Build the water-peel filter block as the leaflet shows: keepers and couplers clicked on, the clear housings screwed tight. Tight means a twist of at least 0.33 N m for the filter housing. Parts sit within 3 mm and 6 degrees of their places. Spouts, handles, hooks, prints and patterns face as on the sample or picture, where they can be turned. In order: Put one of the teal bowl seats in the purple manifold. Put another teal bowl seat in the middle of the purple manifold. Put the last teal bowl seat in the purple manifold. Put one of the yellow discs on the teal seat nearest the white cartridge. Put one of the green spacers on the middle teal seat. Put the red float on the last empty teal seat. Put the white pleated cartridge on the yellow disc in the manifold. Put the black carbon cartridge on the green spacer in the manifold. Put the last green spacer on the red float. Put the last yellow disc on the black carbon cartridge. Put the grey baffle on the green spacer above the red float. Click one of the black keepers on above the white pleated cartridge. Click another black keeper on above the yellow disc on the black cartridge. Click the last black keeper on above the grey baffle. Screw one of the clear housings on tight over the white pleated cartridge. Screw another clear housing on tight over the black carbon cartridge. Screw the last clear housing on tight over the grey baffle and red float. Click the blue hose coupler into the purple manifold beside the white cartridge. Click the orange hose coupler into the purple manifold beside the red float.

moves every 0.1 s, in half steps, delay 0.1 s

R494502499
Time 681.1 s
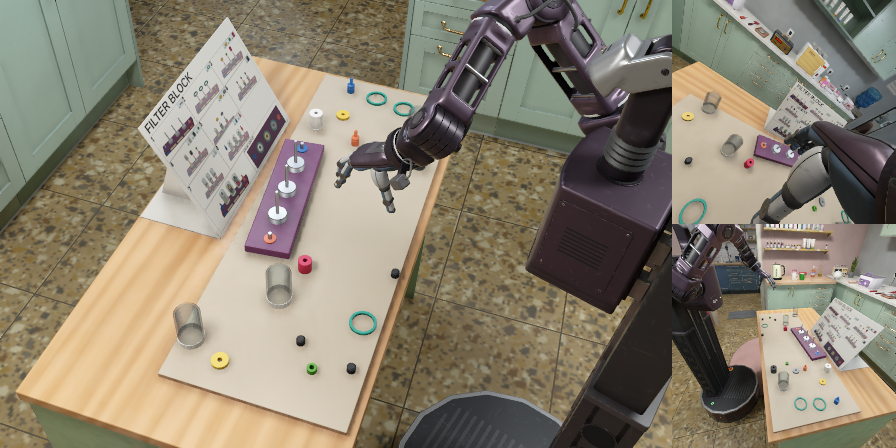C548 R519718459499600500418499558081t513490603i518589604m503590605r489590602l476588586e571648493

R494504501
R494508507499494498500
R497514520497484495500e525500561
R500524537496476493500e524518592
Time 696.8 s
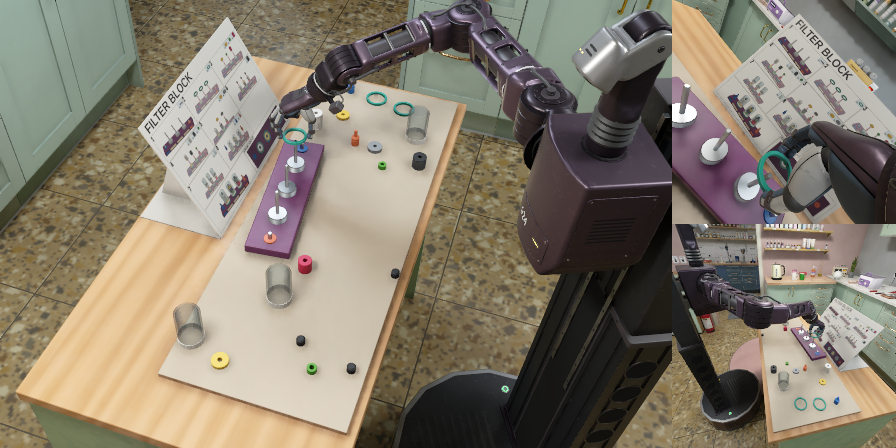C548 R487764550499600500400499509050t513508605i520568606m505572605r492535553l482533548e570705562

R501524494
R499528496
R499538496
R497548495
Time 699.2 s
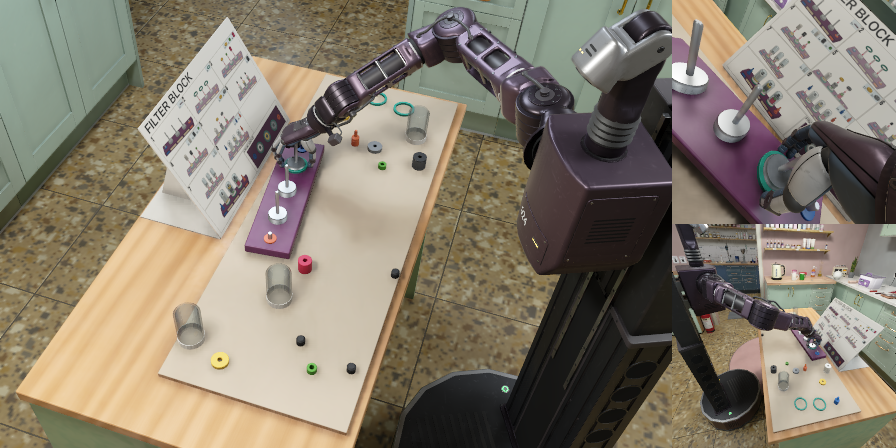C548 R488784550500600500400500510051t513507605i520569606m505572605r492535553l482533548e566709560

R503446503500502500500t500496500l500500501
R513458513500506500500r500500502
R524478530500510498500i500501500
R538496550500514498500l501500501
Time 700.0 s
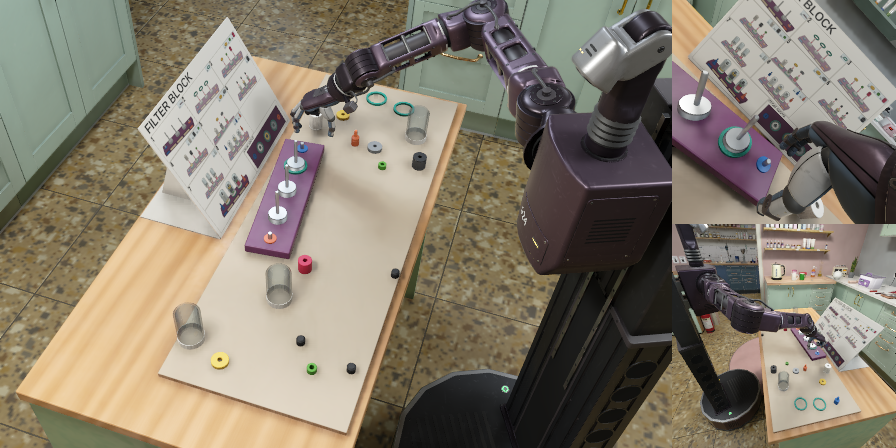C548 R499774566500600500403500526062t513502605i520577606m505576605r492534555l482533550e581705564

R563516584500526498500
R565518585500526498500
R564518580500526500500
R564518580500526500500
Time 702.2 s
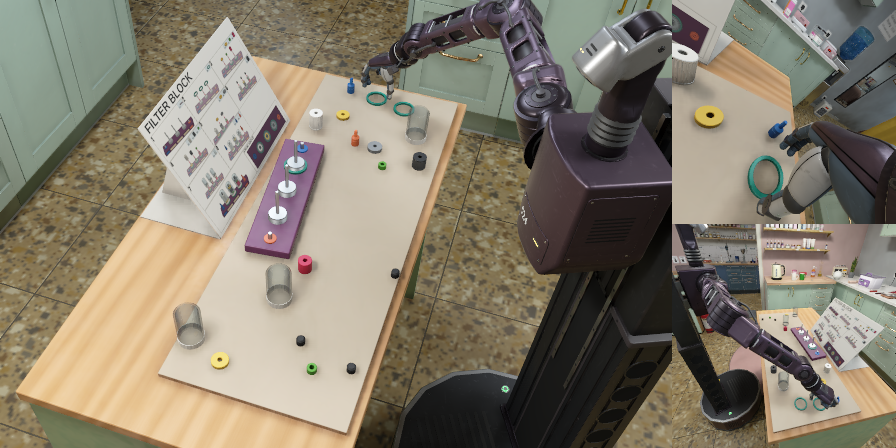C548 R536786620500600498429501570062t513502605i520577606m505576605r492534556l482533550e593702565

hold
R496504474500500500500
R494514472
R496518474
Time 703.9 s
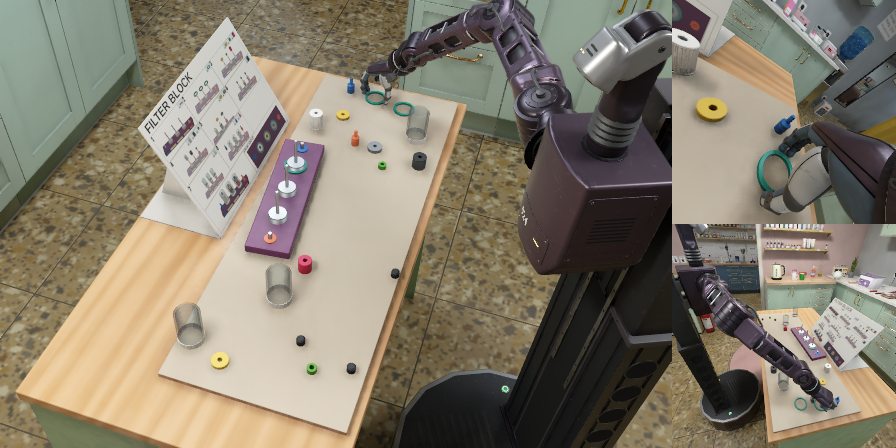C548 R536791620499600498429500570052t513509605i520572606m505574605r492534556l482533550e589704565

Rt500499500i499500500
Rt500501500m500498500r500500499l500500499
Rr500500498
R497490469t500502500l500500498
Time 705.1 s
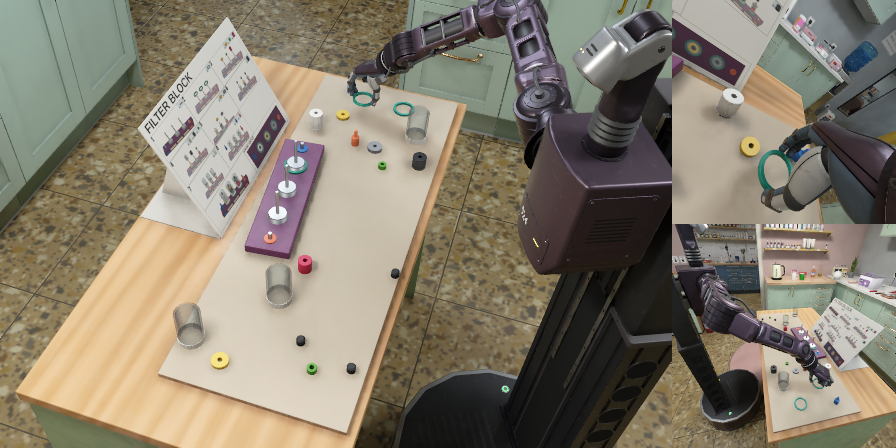C548 R526780602500600501424499565049t513510605i520572606m505573605r492534553l482533548e595700565

R446472403498488500500m500499500
R446472405498488500500
R446470405500486500500
R444470405500486500500
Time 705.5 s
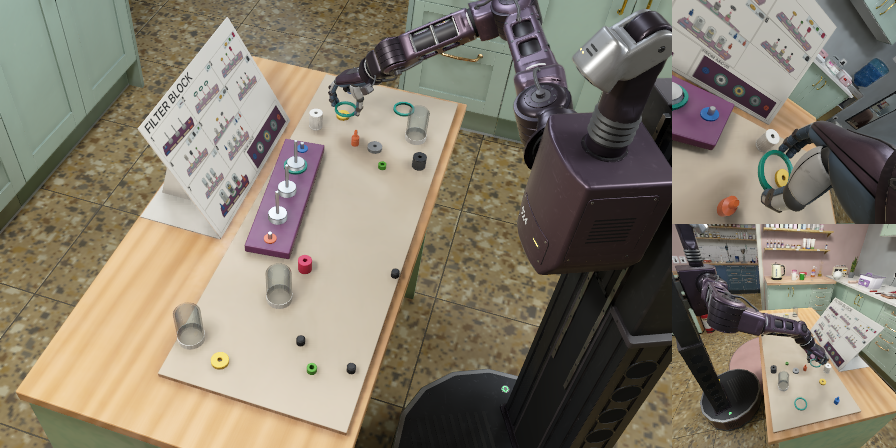C548 R514772583500600501419499558049t513510605i520571606m505572605r492534553l482533548e593700565

R444470405499486498500
R444470405499488498500
R443472407500488500500
R443476407500486500500
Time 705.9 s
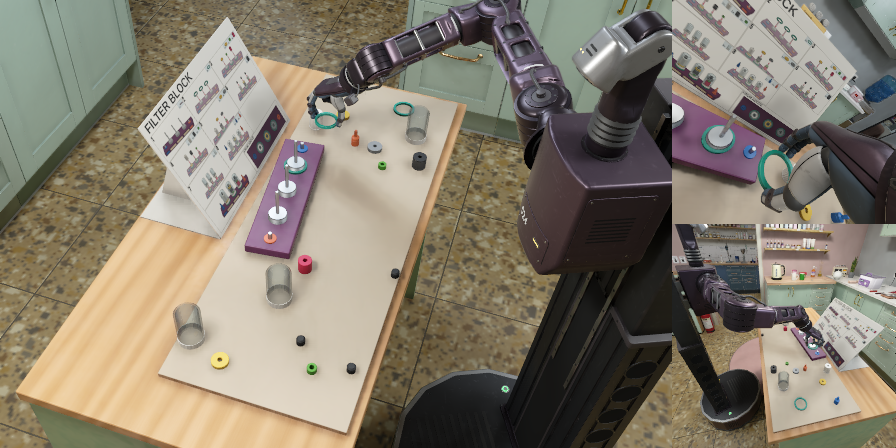C548 R503765563500600501414500550049t513510605i520571606m505572605r492534553l482533548e585702565

R442482405498486500500
R444492405498488500500
R443500407500488500500
R449504416500488500500
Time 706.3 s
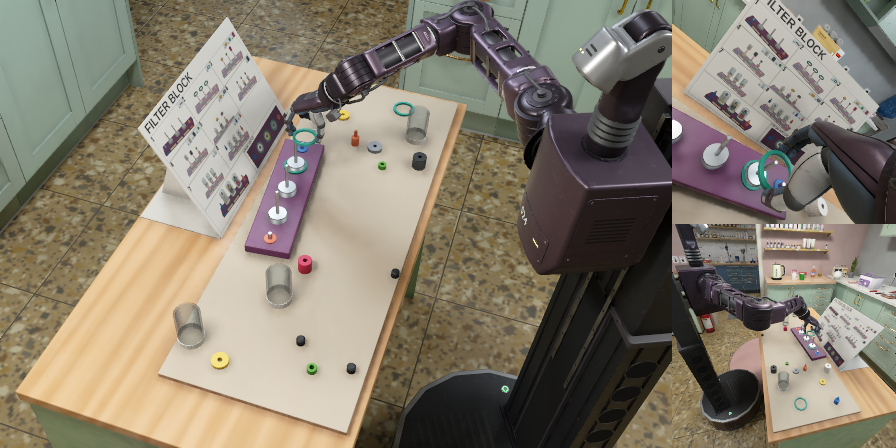C548 R492761543500600500409500542049t513510605i520571606m505572605r492534553l482533548e571706562

R458510433500490500500e477502493
R470512450500492500500
R481512467
R490510483500498500500
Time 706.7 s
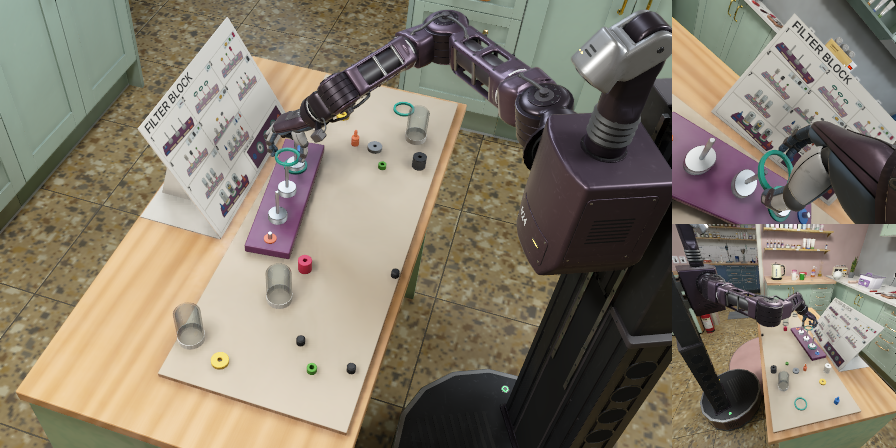C548 R484763530500600500406500535049t513510605i520571606m505572605r492534553l482533548e559709557

hold
hold
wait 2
R497504497
R496506499
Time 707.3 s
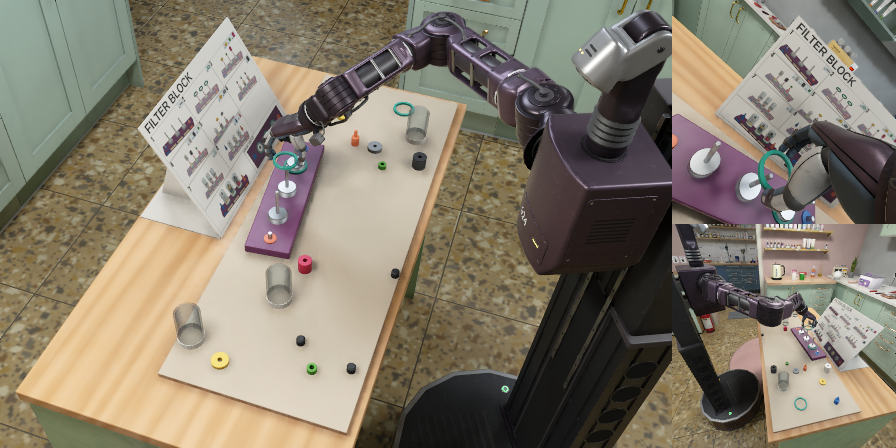C548 R483763529500600500406500535049t513510605i520571606m505572605r492534553l482533548e557710557

R496506501
R498506501
hold
hold
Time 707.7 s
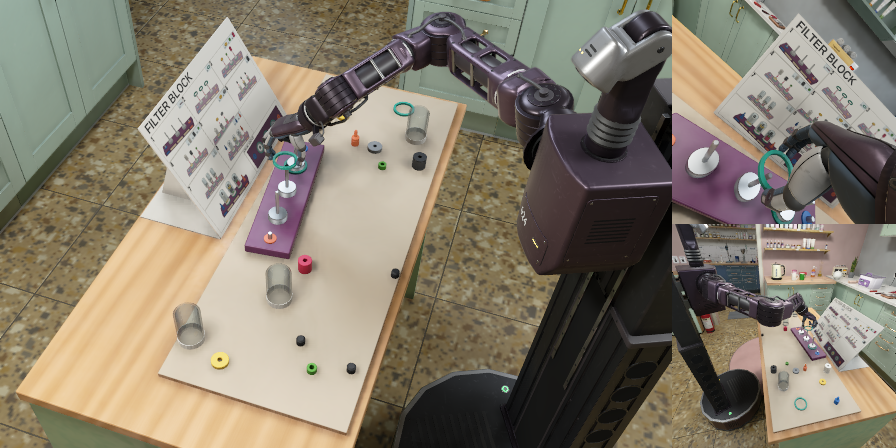C548 R483764530500600500406500535049t513510605i520571606m505572605r492534553l482533548e557710557

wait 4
R499510496500500498500t501502500
R501516494
R501524494
R499528496t500502500
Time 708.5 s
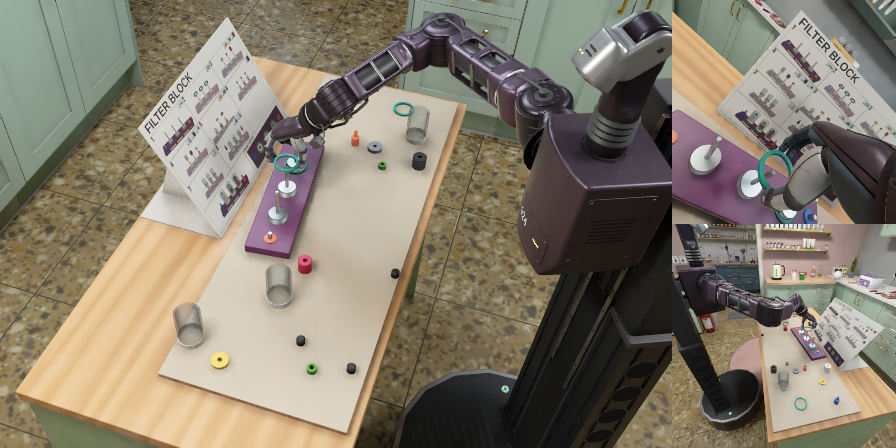C548 R484766530500600500406500535049t513510605i520571606m505572605r492534553l482533548e557711557

R497538497
R497548497
R497552497
R499552498
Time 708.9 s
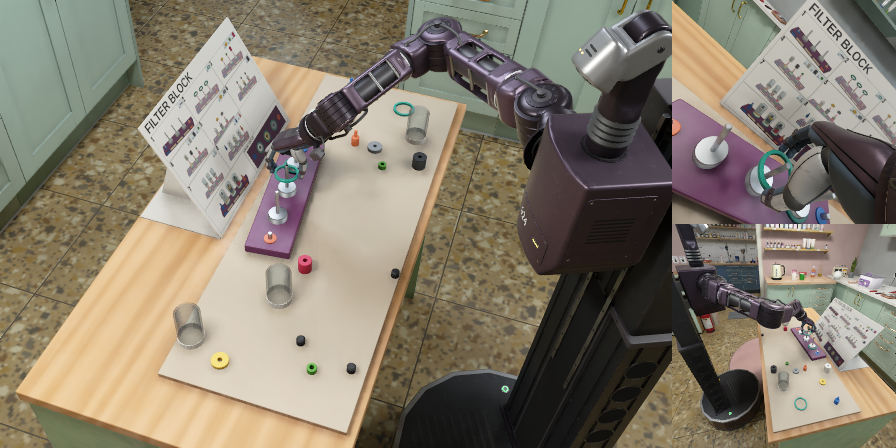C548 R484774530500600500406500535049t513510605i520571606m505572605r492534553l482533548e557713556

R499540498
R497532497
R497528497
R497524497
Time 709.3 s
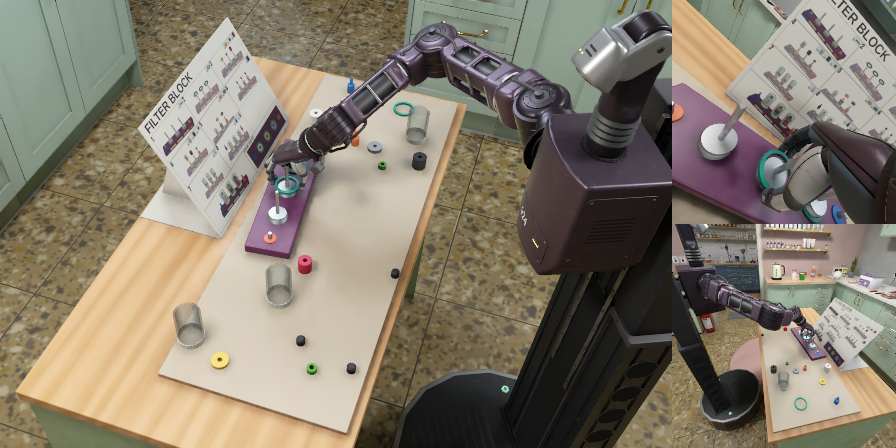C548 R484782529500600500406500535049t513510605i520571606m505572605r492534553l482533548e556716555

R499520498
R499516498
R497510497
hold
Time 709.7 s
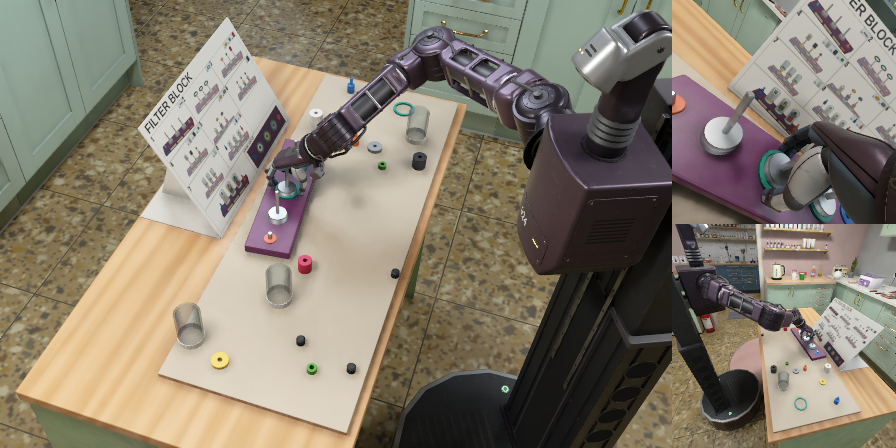C548 R484785530500600500406500535049t513511605i520571606m505572605r492534553l482533548e555717554

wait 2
Rt500501500i500499500
R498498500t501500500i500499500
R499484498t500498500i500502500m500502500
R499468498t500495500i500505500m500505500
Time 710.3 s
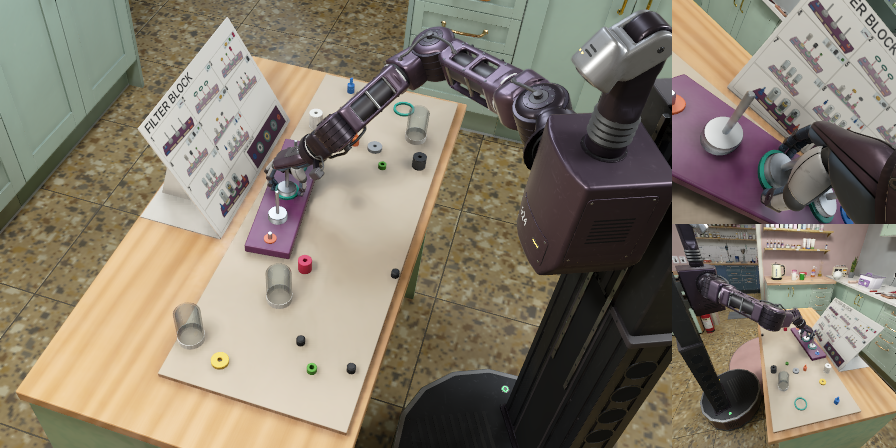C548 R484785530500600500406500535049t513510605i520571606m505572605r492534553l482533548e555717554

R500450500t500495500i500506500m500504500
R501436506t500494500i500503500r500500501l500500501
R511436523500504500500
R521442542500508500500t499497500r500500502
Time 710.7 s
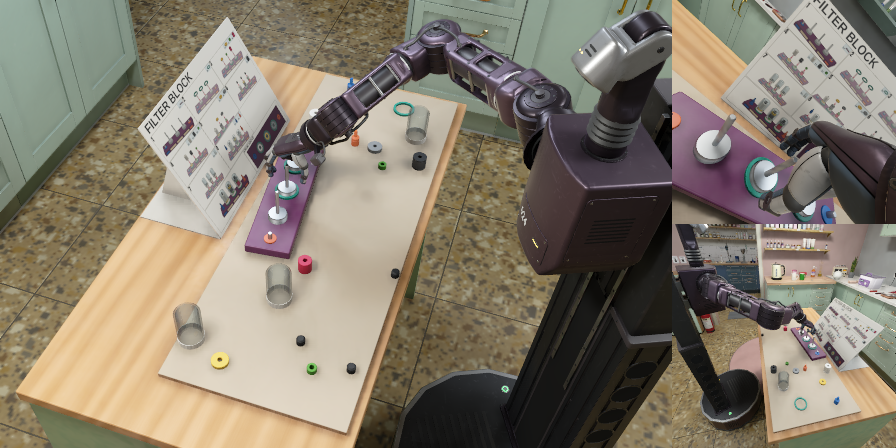C548 R484774530500600500406500535059t513505605i520577606m505576605r492534553l482533548e557713556

R533452561500512498500l500500501
R544466576500514498500
R551486582500514500500
R555506582500514500500
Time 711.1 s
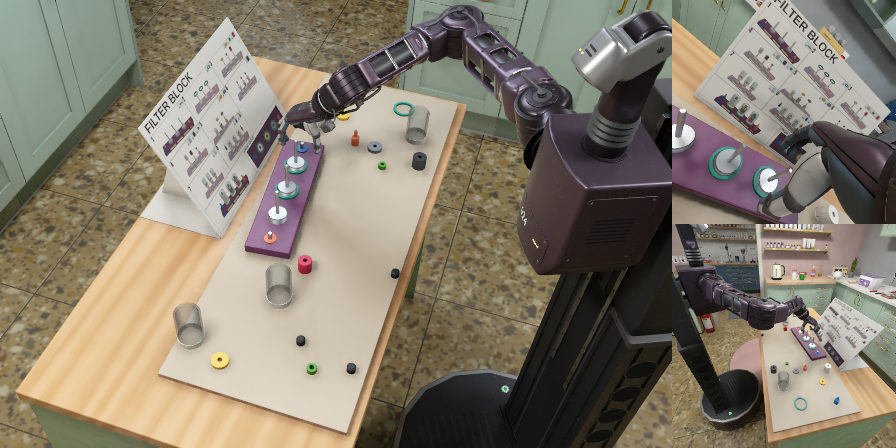C548 R492763543500600500410500543061t513502605i520576606m505576605r492534555l482533549e569707561

R559520583500514498500
R559528583500514498500
R561534582500516500500e584478509
R564534578500516500500e582478502
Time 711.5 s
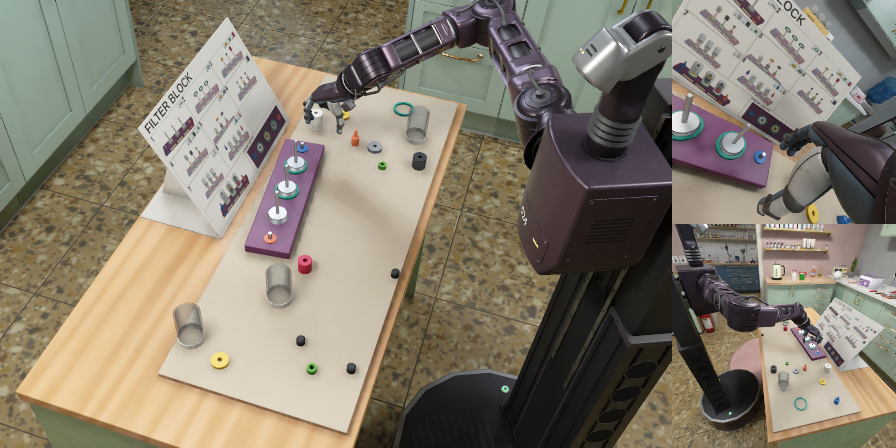C548 R505766562500600500414500552061t512502605i520576606m505576605r492534555l482533550e584702565

R569534575500516498500
R569534575500514498500
R569534573500514498500
R572534572500514500500
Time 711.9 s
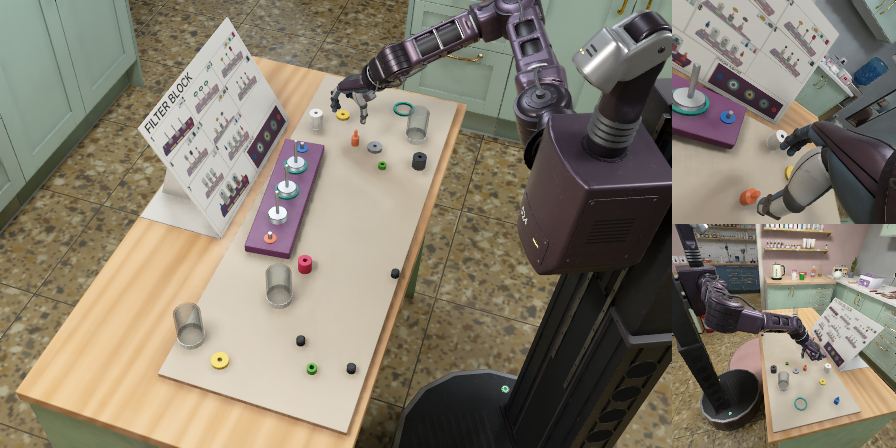C548 R519773580500600500421500561061t512502605i520576606m505576605r492534555l482533550e596699565

R575534567500516500500
R576534563500516498500e538494494
R578534561500514498500
R574532554500514500500
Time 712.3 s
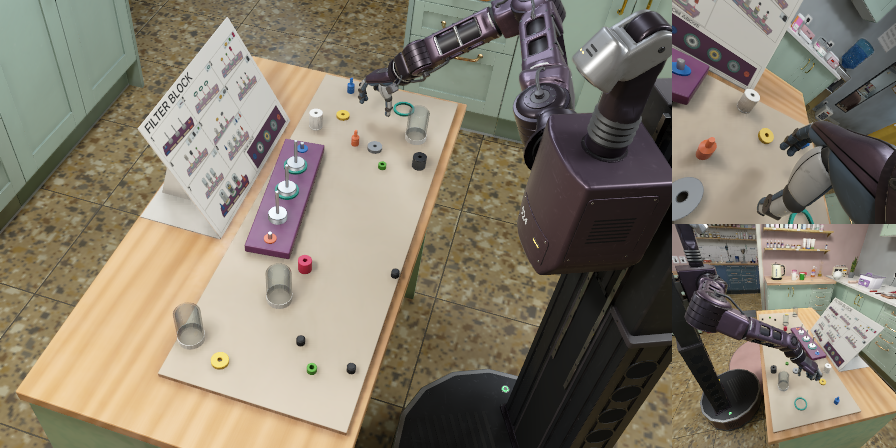C548 R536779596500600500428500570061t512502605i520576606m505576605r492534555l482533550e604696564

R564528543499512498500
R551524530499510498500
R535518518
R521512507500504500500
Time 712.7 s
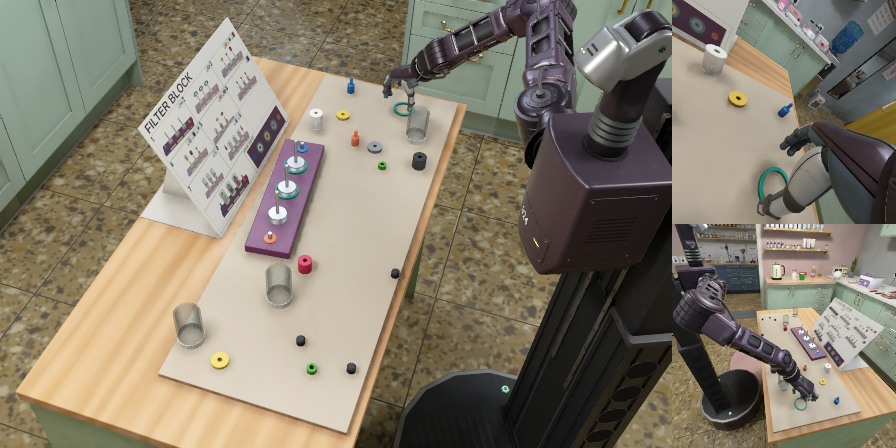C548 R550785607500600499435501576061t512502605i520576606m505576605r492534555l482533550e608696563

R509508498
hold
hold
hold
hold
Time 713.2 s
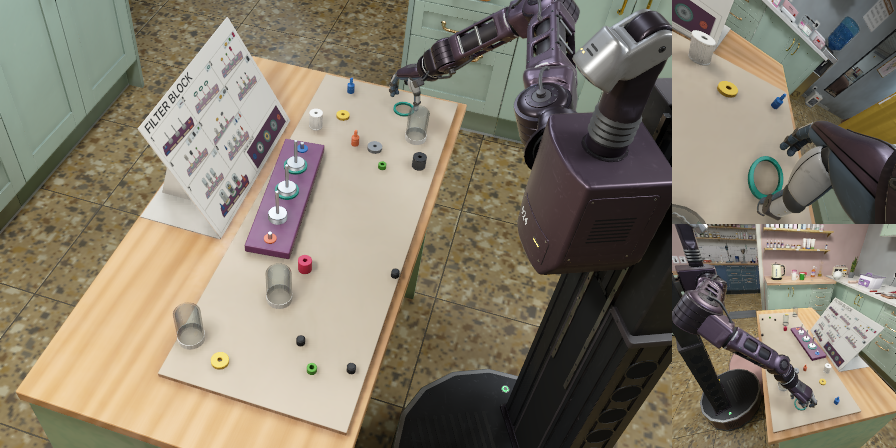C548 R553786610500600500436500577061t512502605i520576606m505576605r492534555l482533550e609696563

R498514489
R498524489
R498528491
R498526491
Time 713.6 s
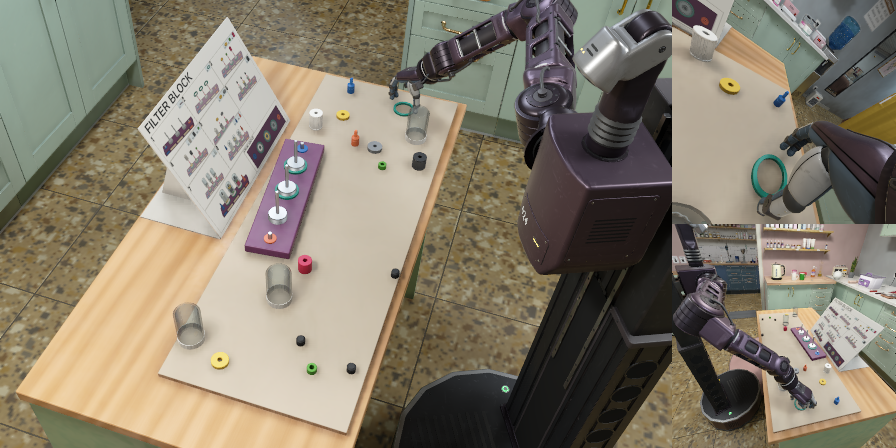C548 R553788610500600499436500577061t512502605i520576606m505576605r492534555l482533550e608698564

R498520491
R498514491500500498500
R500510492
hold
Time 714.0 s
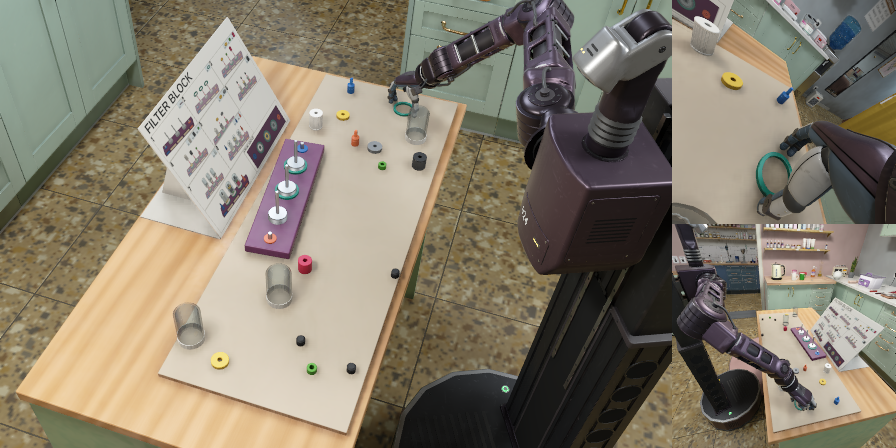C548 R552791610500600500436500577061t512502605i520576606m505576605r492534555l482533550e607700564

hold
Rt500504500i500497500m500495501
hold
Ri500496500
R500508490t500504500i500496500m500495500
Rt500504500i500496500
